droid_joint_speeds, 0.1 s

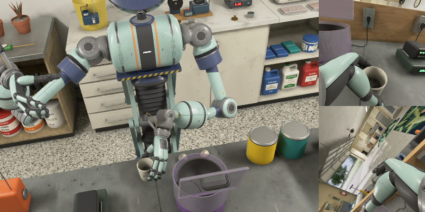R joints 50 51 6 109 -93 71 -90, 536 -298 1442, 25 97 -3, 96 -25 -15, 96, tips 15 -12 123, 21 106 124, 4 106 125, -13 107 122. L joints 24 18 -61 121 -3 -75 94, 441 -79 949, 14 -62 -77, -98 -21 -1, 87, tips 15 4 125, 21 -98 125, 4 -98 125, -12 -99 122. Torso joints 497. Camera 1256 -70 1925, -77 7 -64, 15 98 -8

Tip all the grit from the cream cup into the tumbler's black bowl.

[0.00, 0.00, 0.00, 0.00, 0.00, 0.00, 0.00, 0.00, 0.000, 0.000, 0.000, 0.000, 0.000, 0.000, 0.000, 0.000, 0.000, 0.000, 0.000, 0.000, 0.00, 0.00, 0.00, 0.00, 0.00, 0.00, 0.00, 0.13, -0.003, -0.038, 0.006, 0.001, 0.034, 0.004, 0.000, 0.036, 0.000, 0.000, 0.028, 0.000, 0.000]
